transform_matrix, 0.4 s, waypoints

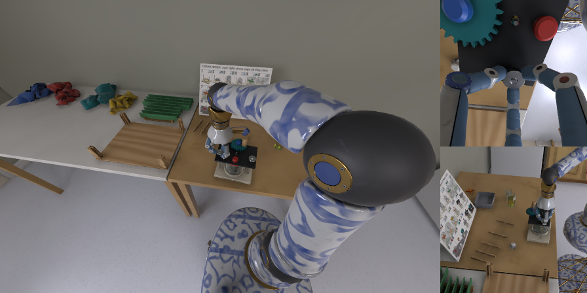R 381 200 146, 0 0 -100, -91 42 0, 23, tips 0 -19 145, 16 10 146, -17 9 145. Base. Camera 16 160 624, 63 7 -77, 11 -99 0
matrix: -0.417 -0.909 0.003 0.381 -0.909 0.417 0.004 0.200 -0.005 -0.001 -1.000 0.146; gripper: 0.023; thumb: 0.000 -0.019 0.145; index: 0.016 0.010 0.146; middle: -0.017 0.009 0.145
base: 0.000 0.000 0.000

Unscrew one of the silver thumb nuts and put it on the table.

matrix: 0.339 -0.941 0.002 0.380 -0.941 -0.339 0.004 0.199 -0.004 -0.003 -1.000 0.147; gripper: 0.008; thumb: 0.000 -0.012 0.142; index: 0.007 0.004 0.141; middle: -0.007 0.006 0.141
